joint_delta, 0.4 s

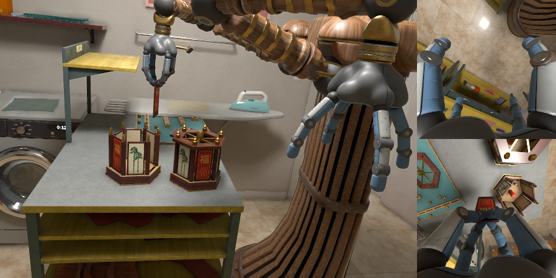R joints 26 108 -85 98 105 -91 38, 659 -5 326, 5 0 -100, 82 58 4, 5, tips 0 -12 177, 11 -2 177, -2 12 176, -13 1 177. L joints 10 110 75 126 -115 -90 -49, 202 656 340, 0 0 -100, 0 -100 0, 195, tips 0 110 179, 110 0 179, 0 -110 179, -110 0 179. Torso joints 327. Base. Camera 512 1218 544, -6 -94 -33, -99 2 10

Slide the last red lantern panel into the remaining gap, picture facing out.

R375507478421506494577495t499525483i468511475m509469477r533484474 L500500500501500500500500 B500500500
